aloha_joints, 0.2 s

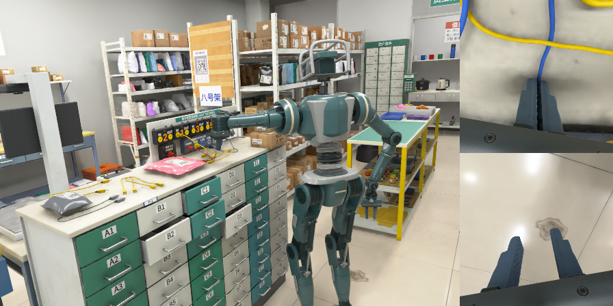R joints 2 56 -85 79 -164 25 -81, 93 -379 584, -1 -1 -100, 44 90 -1, 34. L joints 103 88 -104 112 77 -75 44, 428 461 1062, 31 11 -94, -33 94 0, 2. Torso joints 487. Base. Camera -1477 1000 1515, 92 -30 -24, -32 -95 -6
[1.803, 1.540, -1.820, 1.947, 1.338, -1.305, 0.772, 0.02, 0.040, 0.981, -1.489, 1.383, -2.859, 0.428, -1.416, 0.31, 0.487, 0.000, 0.000, 0.000]

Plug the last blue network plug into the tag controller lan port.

[1.799, 1.591, -1.806, 2.042, 1.311, -1.341, 0.859, 0.00, 0.041, 0.981, -1.490, 1.383, -2.858, 0.428, -1.417, 0.31, 0.487, 0.000, 0.000, 0.000]
